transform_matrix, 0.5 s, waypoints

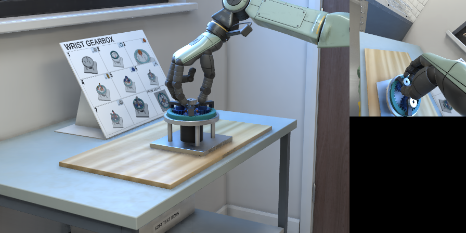R 455 148 147, 1 1 -100, 62 78 2, 29, tips 19 32 149, 31 80 150, 8 80 149, -13 49 80. Camera -422 1288 451, 62 -75 -24, -78 -63 -2
matrix: -0.782 0.623 0.013 0.455 0.623 0.782 0.009 0.148 -0.004 0.015 -1.000 0.147; gripper: 0.029; thumb: 0.019 0.032 0.149; index: 0.031 0.080 0.150; middle: 0.008 0.080 0.149; ring: -0.013 0.049 0.080

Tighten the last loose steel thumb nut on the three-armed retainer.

matrix: -0.987 -0.159 -0.005 0.457 -0.159 0.987 0.008 0.148 0.004 0.008 -1.000 0.146; thumb: 0.019 0.033 0.149; ring: -0.014 0.049 0.079
